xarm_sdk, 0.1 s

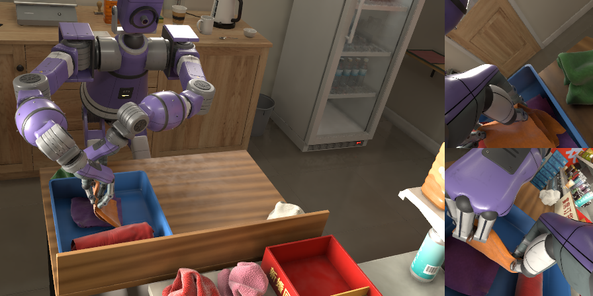R 637 -212 108, 5 0 -100, 1 100 0, 0, tips 14 35 125, 19 50 125, 5 49 125, -13 47 121. L 538 -206 101, 11 0 -99, 1 100 0, 0, tips 15 -38 126, 22 -52 126, 4 -51 126, -13 -48 122. Base. Camera 1634 -404 927, -75 41 -52, 39 91 16
right.set_servo_cartesian([637.1, -211.7, 108.3, -179.9, 2.8, 179.4])
right.set_gripper_position(0)
right.move_thumb(13.9, 34.8, 124.7)
right.move_index(19.0, 49.8, 125.4)
right.move_middle(4.7, 49.0, 125.0)
right.move_ring(-12.5, 47.0, 121.3)
left.set_servo_cartesian([537.6, -206.0, 101.5, -179.8, 6.1, 179.4])
left.set_gripper_position(0)
left.move_thumb(15.0, -37.5, 125.6)
left.move_index(21.6, -52.3, 126.2)
left.move_middle(3.5, -51.2, 126.3)
left.move_ring(-12.9, -47.5, 122.2)
base.move(0.0, 0.0, 0.0)

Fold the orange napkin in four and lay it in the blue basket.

right.set_servo_cartesian([637.1, -199.0, 126.3, -180.0, 2.8, 179.4])
right.move_thumb(16.5, 54.5, 117.9)
right.move_index(19.9, 37.9, 120.9)
right.move_middle(4.7, 44.5, 123.0)
left.set_servo_cartesian([537.2, -195.6, 119.5, -179.8, 6.0, 179.4])
left.set_gripper_position(2)
left.move_thumb(17.0, -60.5, 116.6)
left.move_index(19.8, -38.0, 120.4)
left.move_middle(4.4, -44.0, 122.8)
left.move_ring(-12.8, -47.0, 122.0)
base.move(0.0, 0.1, 0.0)
